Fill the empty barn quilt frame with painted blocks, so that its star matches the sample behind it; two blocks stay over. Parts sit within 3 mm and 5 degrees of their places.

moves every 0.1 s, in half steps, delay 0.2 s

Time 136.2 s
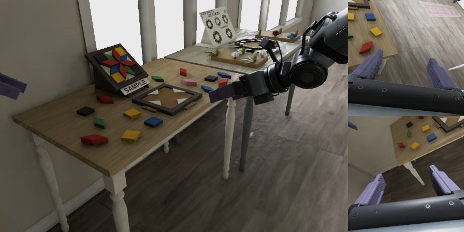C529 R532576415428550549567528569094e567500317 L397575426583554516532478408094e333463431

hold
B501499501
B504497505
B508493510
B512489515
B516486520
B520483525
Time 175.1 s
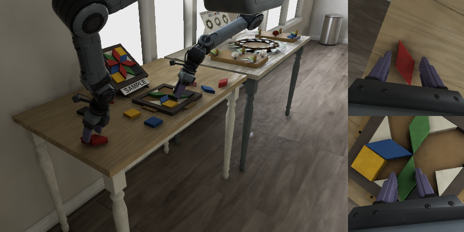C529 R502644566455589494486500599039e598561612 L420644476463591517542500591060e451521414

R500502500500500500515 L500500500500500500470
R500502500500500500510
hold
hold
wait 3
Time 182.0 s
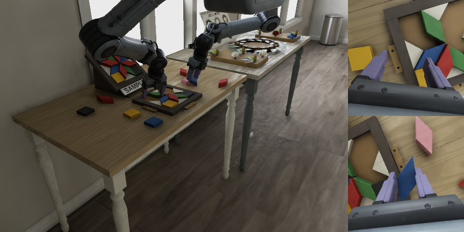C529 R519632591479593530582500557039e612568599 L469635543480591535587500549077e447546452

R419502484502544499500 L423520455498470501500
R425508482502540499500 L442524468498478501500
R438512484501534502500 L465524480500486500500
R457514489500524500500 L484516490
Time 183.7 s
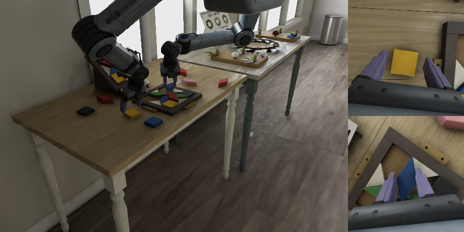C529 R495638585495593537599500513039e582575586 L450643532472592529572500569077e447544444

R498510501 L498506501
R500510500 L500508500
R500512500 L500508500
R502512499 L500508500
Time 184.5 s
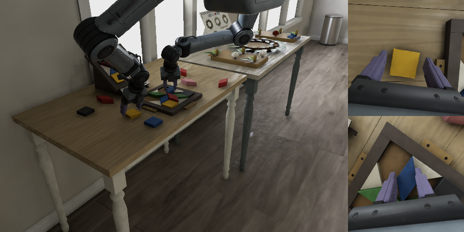C529 R495643585495593537599500513039e581574587 L450646532472592529572500569077e448545445

hold
R500500500
hold
R500500500500500500514 L500500500500500500469
R500500500500500500510
hold
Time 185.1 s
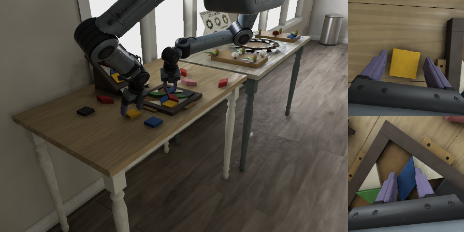C529 R495644585495593537599500513039e581574588 L450647532472592529572500569077e448545445

hold
hold
hold
hold
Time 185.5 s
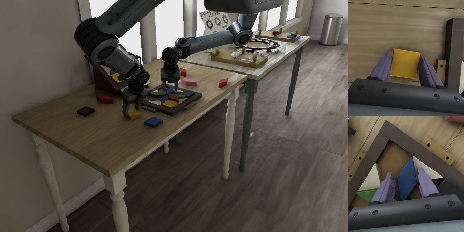C529 R495644585495593537599500513049e581574588 L450647532472592529572500569056e448545445

R500490500 L500488500
R500472500 L500472500
R508462504 L505462509
R525460511500504500511 L513458525500498500500
R549472521500508500500 L530458551500496500500
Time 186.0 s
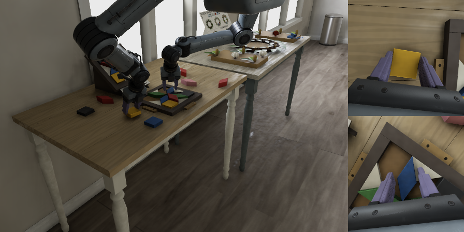C529 R495640585495593537599500513049e583575586 L450643532472592529572500569056e447544444

R573488531500510500500 L543460573500494500500
R590498539502514499500 L553470591500494500500
R602500545502516499500 L559484605500492500500
R608502545500518500500 L562492612500492500500
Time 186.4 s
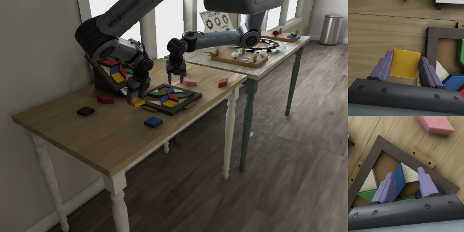C529 R507635590497593537600500507057e597576586 L457634544471591529570500572056e449549456

R611502545500518500500 L565496612500492500500
R608500545500516500500 L564500611498492501500
R607500544500516500500 L563500609500492500500
R608500545502518499500 L560504603500494500500
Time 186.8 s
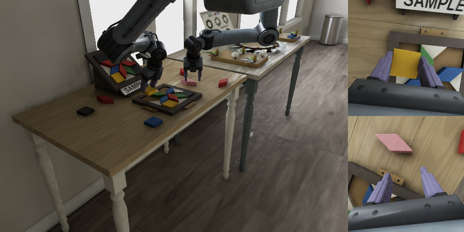C529 R531635600502593537600500494060e620573585 L471633568470592526565500576056e461559482

R608502545500518500500 L554514593500494500500
R603508542500516500500 L543522573
R592516535500514500500 L528524552501496502500
R571522529500512500500 L513518528
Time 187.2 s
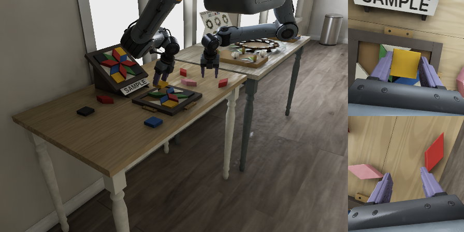C529 R555635610507593536598501481060e639565582 L484635590468592524561500579056e473559503

R549526521502508499500
R527522511502504499500 L498500501
R511510504
L500500500
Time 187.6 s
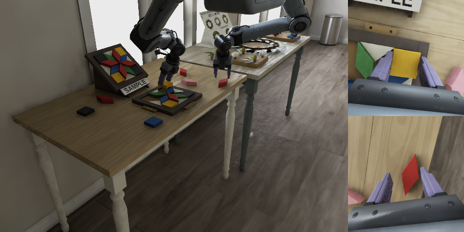C529 R569640616510593537596500473060e646558586 L487638595467591524560501580056e476558507

hold
hold
L500502500
R498504501 L502504499
R500506500e499502490 L502506499
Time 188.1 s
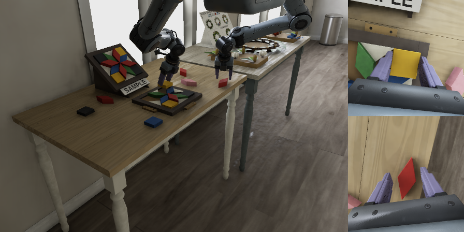C529 R570641616510593536596500473060e646558586 L486638596467591524560500580056e476558507

R500504500e501502492 L500508500
R500506497e498500501 L499510498
R500504503500500500500e497498505 L498510501
R500504500 L498510501
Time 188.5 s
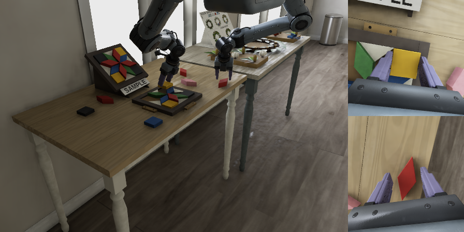C529 R570642616510593536596500473060e646559586 L487640595467591524560500580056e476558507

R500504500 L502510499
R500506500 L502510499
R500506500 L500510500
R500504500 L498508501
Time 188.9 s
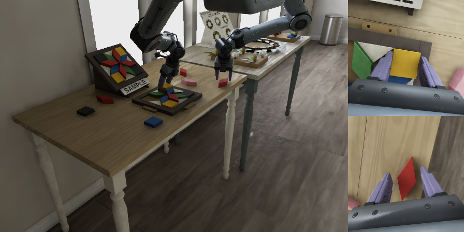C529 R570643616510593536596500473060e646558586 L487642595467591524561500580056e477557508

R500504500 L500510500
R500504500 L500508500
L500504500
hold
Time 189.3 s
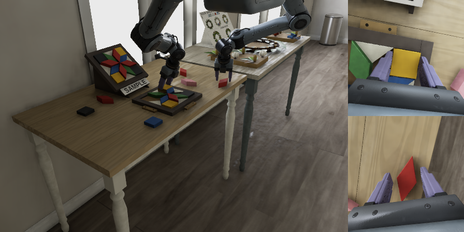C529 R570644616510593536596500473060e646558587 L487644595467591524560500580056e477557508

hold
R500500500500500500469 L500500500499500498515
L500500500499500498511
L500502500500500500500
hold
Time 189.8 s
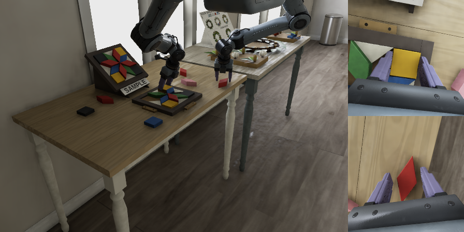C529 R569644616510593536596500473060e646558587 L487644595468592524560500580056e477557508

hold
L500498500
R500496500 L500494500
R500480500 L500480500
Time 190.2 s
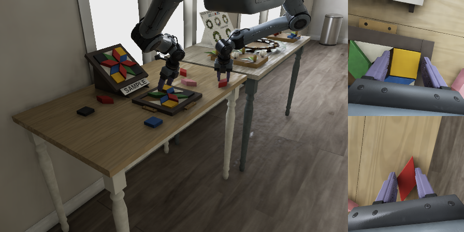C529 R569644616510593536596500473039e646558587 L487644595468592524560500580067e477557508

R496466498500498500500 L497466497
R481460493500492500500 L487460487
R459460485500484500500 L474462475500500500510
R430460475500474500500 L453470459501498502500
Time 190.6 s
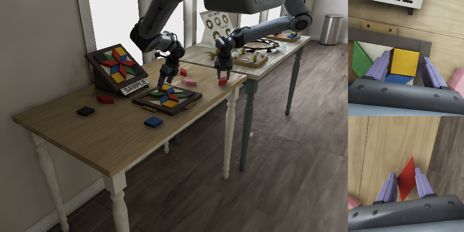C529 R569639616510593536597500474039e646560583 L486639595468592524561500580067e475558506

R406462466500464500500 L438478445
R386474457500456500500 L424488434501498502500
R376488455500452500500 L417496429
R372496453500450500500 L411500428500498503500
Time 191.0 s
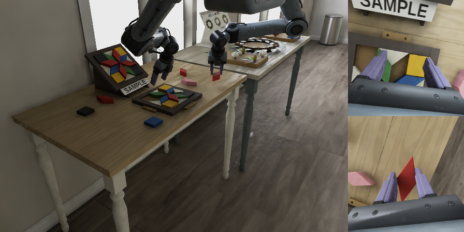C529 R552631609501593537600500497039e636566584 L475633585467591525560500580077e465558493

R374498452498450501500 L408500431501496502500
R375500450498450501500 L408502434
R374500449498450501500 L402500436501498502500
R372500450500450500500 L398500440
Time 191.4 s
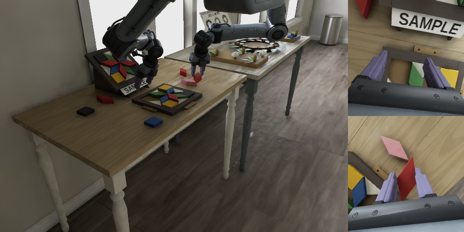C529 R524630599487593535594500534039e614572590 L456632569466590525558500581077e454553476

R377500452500452500500 L394500442501498502500
R389506455498456501500 L391500445501496502500
R404512460498462501500 L388500447
R430512472498472501500 L385500450501498502500
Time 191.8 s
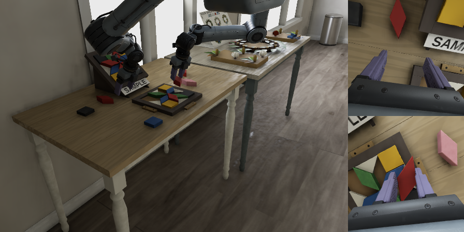C529 R497630588476593529575499566039e591572594 L433632556464590525557500582077e446545463

R453510482498480501500 L384502451501498502500
R481508490 L394514458501498502500
L408528465501498502500
L434538474
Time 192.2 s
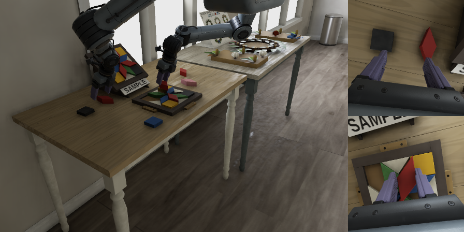C529 R483633583470593523561500580039e580569597 L407633545463589525555500583077e443540458

L457536483
L480522491
hold
L500500500498498501500
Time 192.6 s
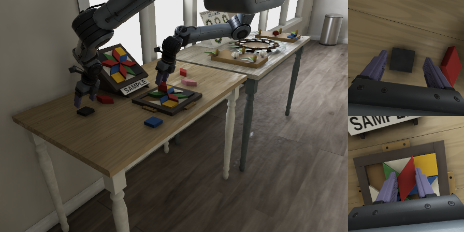C529 R483633583470593523561500580039e581569597 L394640540462589525555500584077e443541460

hold
hold
R498500501
R498502501 L500504500
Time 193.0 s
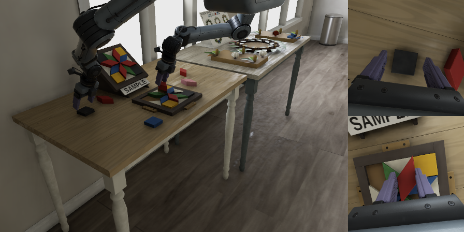C529 R483633583470593523561500579039e581569597 L394641540462589524554500584077e443541460

R498504501 L501506502
R500508500 L501508502
R500512500 L500508500
R500512500 L500508500
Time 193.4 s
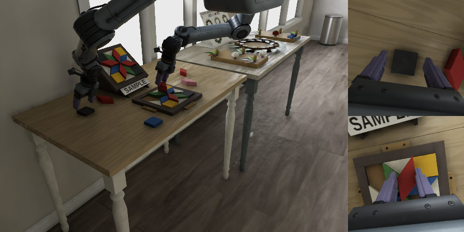C529 R483634583470593523561500579039e580569597 L394641540462589524554500584077e444542461

R500510500 L500508500
R500510500 L500508500
R500512500e502502499 L500508500
R500512500 L500508500
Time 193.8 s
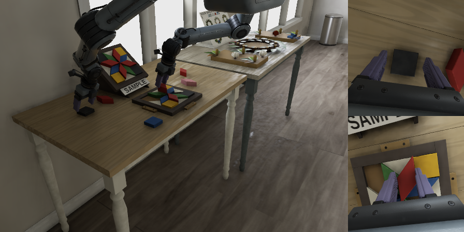C529 R483636583470593523561500579039e580568598 L394643540462589524554500584077e444542462

R502512499 L500508500
R500510500 L500506500
R500510500 L500506500
R500510500 L500508500
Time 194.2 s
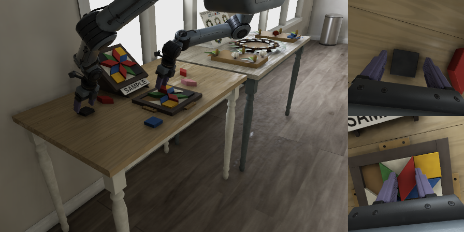C529 R483639583470593523561500579039e580569598 L394645540462589524554500584077e445543462

R500512500 L500508500
R500508500 L500506500
hold
R500502500
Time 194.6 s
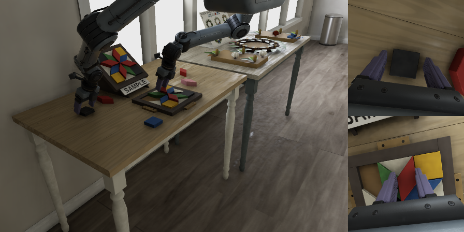C529 R483641583470593523561500579039e579568598 L394647540462589524554500584077e445544463

hold
hold
R500502500500500500514 L500500500500500500470
R500502500500500500510
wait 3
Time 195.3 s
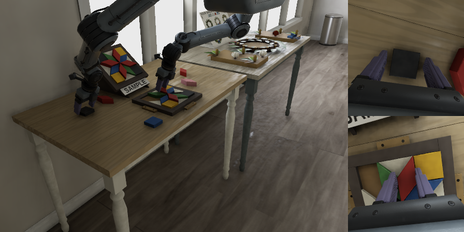C529 R483641583470593523561500579051e579568598 L394647540462589524554500584077e445544463

hold
hold
hold
R500490500 L500490500
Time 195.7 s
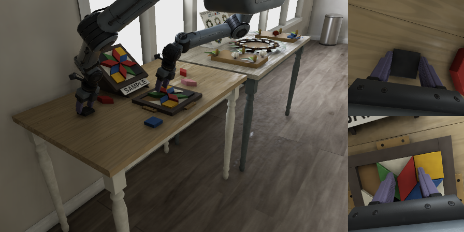C529 R483642583470593523561500579049e579568599 L394647540462589524554500584056e445544463

R500474500 L500474500
R502468509500502500500 L505462503500504500500
R508474525500508500500 L516458507500512500500
R520486549500518500511 L533458514502522499500
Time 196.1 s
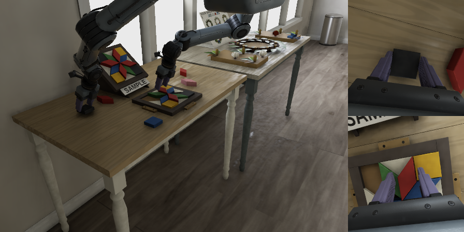C529 R483637583470593523561500579049e580569598 L395642540462589525555500583056e444542461

R530496574501526502500 L549460521502532499500
R535500595504532502500 L563462528500540500500
R543500610503538500500 L575466534500548500500
R545500616501540502500 L581476534500552500500
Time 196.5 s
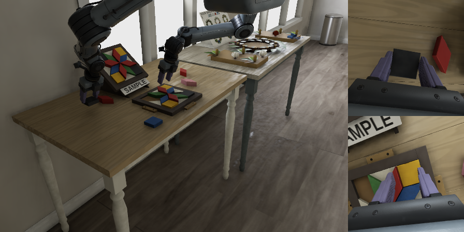C529 R489635598474592529575500567057e587568601 L405633545468589533573500569056e441537455

R546500618504542502500e532496510 L581490531500552500500
R546500618504542502500 L584500532499552498500
R548500616504542502500 L584500534500552500500
R546498618504540502500 L582498533502554499500
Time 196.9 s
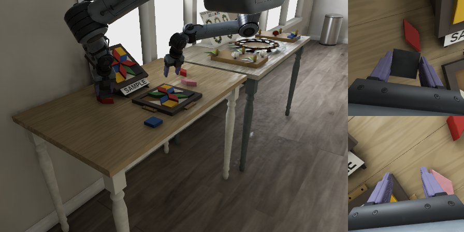C529 R499635624483591537592500540060e593567603 L423630552484589542594501535056e440535454

R546498618503542500500 L581500531502554499500
R543504610503540500500 L581500529500552500500
R538514599504534499500 L582500530499552498500
R533522580504528499500 L582500530499552498500
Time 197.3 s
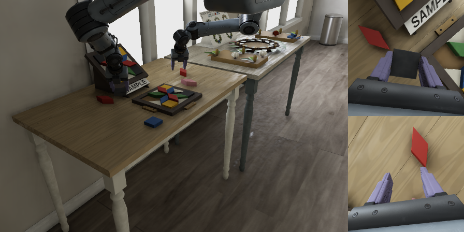C529 R509636649495590542599500510060e594565606 L441630559502589546600501495056e440535459

R523526556503520500500 L583500527500552500500
R514522530501512502500 L577506524500548500500
R505508512 L569522520500544500500
R501500502 L555532519500536500500
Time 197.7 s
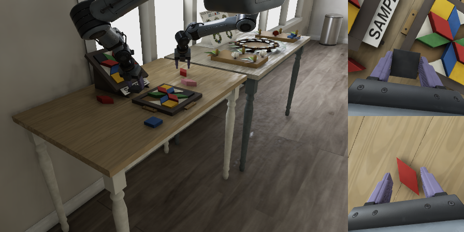C529 R514641663503590544600500494060e591563609 L459630565519589541591500458056e440536469

R500500500 L540536514500526500500
L524528506500516500500
L510512502
hold
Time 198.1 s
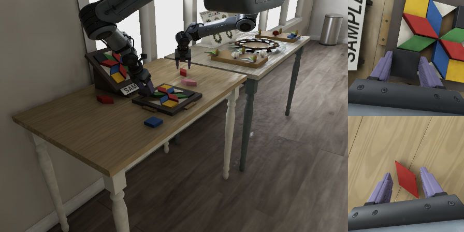C529 R515641663503590544600500493060e591563609 L468637568527589537580500439056e443539478

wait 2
R500502500 L500502500
R500504500 L500504500
R500506500 L502506499
R500506500 L502508499
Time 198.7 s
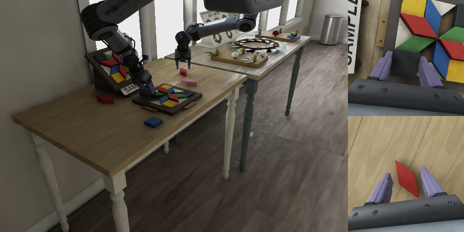C529 R515641663503590544600500494060e591563609 L468638568527589536579500439056e444539478

R499504498 L500512500
R499504498 L500512500
R500506500 L500510500
R500506500 L500510500
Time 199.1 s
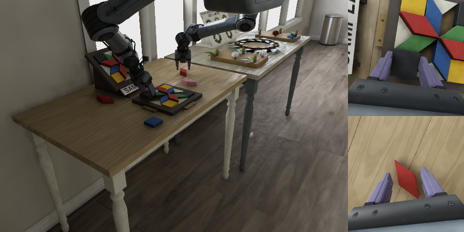C529 R514642663503590544600500494060e591563609 L469640568527589536579500439056e444540478

R500506500 L500512500
R500506500 L500512500
R500506500 L500510500
L498506501
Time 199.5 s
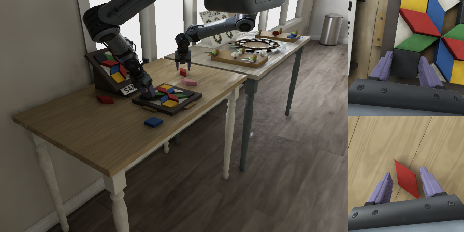C529 R515644663503590544600500493060e591563609 L469643568527589536579500439056e445541479

hold
L500500500
hold
R500500500500500500469 L500500500500500500514
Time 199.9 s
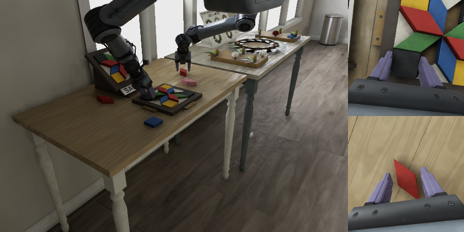C529 R515644663503590544600500494060e590563609 L469644568527589536579500439056e445542479

L500500500500500500511
hold
hold
hold
hold
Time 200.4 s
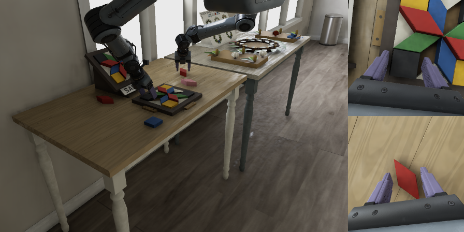C529 R514644663503590544600500494046e590562609 L469644568527589536579500439067e445542479

hold
R500488500 L497486500
R500470500 L497466500
R499460493500496500500 L500454500500498500500
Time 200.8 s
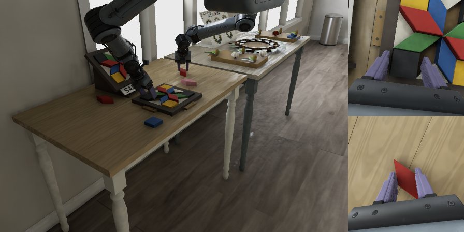C529 R515643663503590544600500494039e591563609 L469643568527589536579500439067e445541479

R497460481502488499500 L502452499
R495460463500478497500 L505454493499496498500
R489460446499468498500e534512485 L504452489499492498493
R485470432500460500500 L506452479500486500500
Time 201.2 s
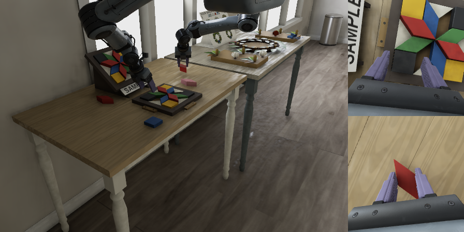C529 R514634658499589545600500503039e595563609 L469632567527589537581500441067e442537475

R486484421500454500500 L508454470500478500500
R485494416500450500500 L510460463500470500500
R485500416497448500500 L509470461500466500500
R485502416497450500500 L505484462500466500500
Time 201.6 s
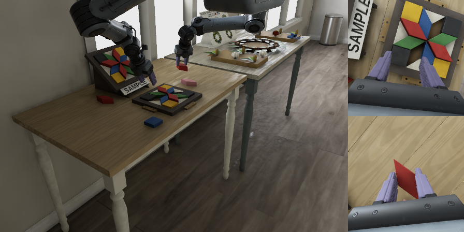C529 R510630642484589542593500536039e604563608 L470622561520589541589500455060e439534465

R486500415500450500500 L499494464500466500500
R486500415500450500500 L491500471500466500500
R486500415498450501500 L484500477500466500500
R485500416498450501500 L473500483500464500500
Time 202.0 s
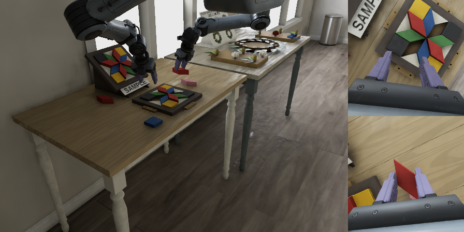C529 R507630623470590533573499569039e608560611 L470620554509589545598500480060e440534455

R486500415500450500500e503496503 L464500491502464499500
R488500414500450500500 L453502497500464500500
R487500412500450500500 L443500503500466500500
R486500415500450500500 L433498514500466500500
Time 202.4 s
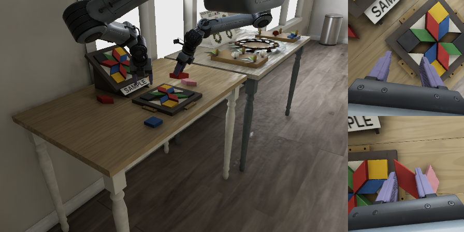C529 R505630604460590519542500591039e609559612 L463620551497589545600500507060e441534451

R488500414497450500500 L424498519500464500500
R490504420497454500500 L415500526500464500500
R492510428500458500500 L406500531501466502500
R494514443500466500500 L400500536501466502500
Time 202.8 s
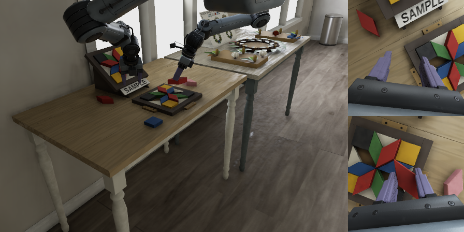C529 R502630585456590502506500600039e606559612 L446620555485589543594499534060e440535454

R495512460500478500500 L394500539498464501500
R499508480500488500500 L398524543500466500500
R499504493 L407560541500472500500
L428588529500478500500
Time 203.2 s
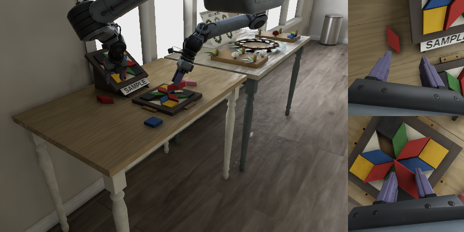C529 R501633576456590495487500599039e603560612 L423622564474589538582500557060e441536465

L450598521500484503500
L472572510500490503500
L491530502
hold
